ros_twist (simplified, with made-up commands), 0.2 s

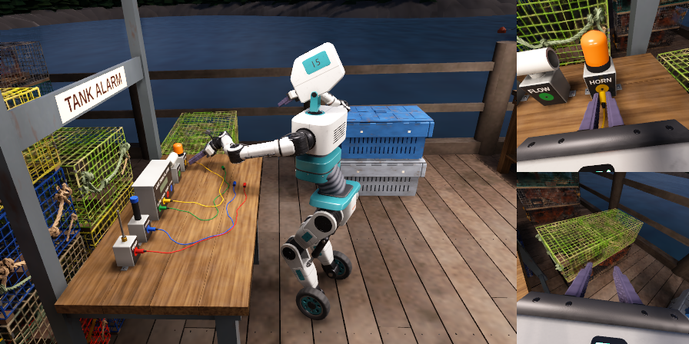R 478 -415 269, 79 -21 -58, -25 -97 0, 50. L 744 246 52, 73 40 -56, 48 -88 0, 15. Base. Camera -648 1702 912, 48 -76 -43, -85 -52 -4

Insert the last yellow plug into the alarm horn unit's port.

right_twist: {linear: {x: 0.000, y: 0.000, z: 0.000}, angular: {x: 0.00, y: 0.00, z: 0.00}}
right_gripper: {position: 0.050}
left_twist: {linear: {x: 0.031, y: 0.015, z: 0.004}, angular: {x: 0.00, y: 0.00, z: 0.00}}
left_gripper: {position: 0.000}
cmd_vel: {linear: {x: 0.000, y: 0.000}, angular: {z: 0.00}}
